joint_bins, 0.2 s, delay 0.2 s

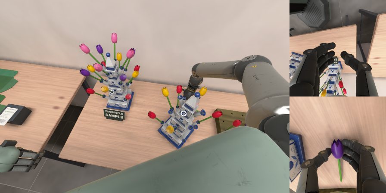R joints 69 48 -117 58 -50 17 154, 486 -459 26, -11 12 -99, 65 -74 -16, 29, tips 0 -24 145, 23 19 146, 0 22 147, -23 18 147. L joints 101 94 -112 131 -69 0 -9, 349 364 275, 10 -25 -96, 71 70 -11, 14, tips 0 16 145, 23 -15 146, 0 -15 147, -23 -15 147. Torso joints 853. Base. Head -19 55. Camera 122 -23 829, 53 -18 -82, -32 -95 0

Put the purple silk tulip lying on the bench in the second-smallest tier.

135 134 130 137 121 125 127 23 128 127 129 128 128 128 128 127 128 128 127 128 128 128 128 128 128 128 128 28 128 128 128 128 128 128 128 128 128 128 128 128 128 128 128 128 128 128
